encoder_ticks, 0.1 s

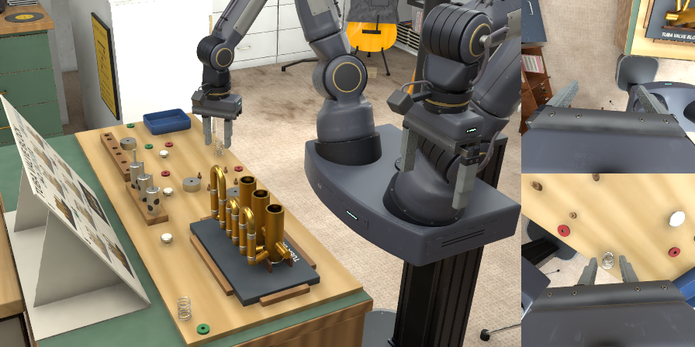R joints 14 13 0 125 -30 41 -36, 337 -299 908, 0 0 -100, 71 -71 0, 40. L joints 1 -17 -12 106 -23 86 -12, 266 376 1124, 0 0 -100, 0 -100 0, 110. Torso joints 513. Base. Camera 856 996 1583, -39 -79 -48, -90 44 1
2203,2194,2044,3472,1704,2514,1639,40,2059,1853,1910,3255,1785,3031,1911,110,513,0,0,2048

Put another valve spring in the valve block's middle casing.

2202,2194,2044,3472,1704,2514,1639,19,2059,1853,1910,3255,1785,3031,1911,110,513,0,0,2048
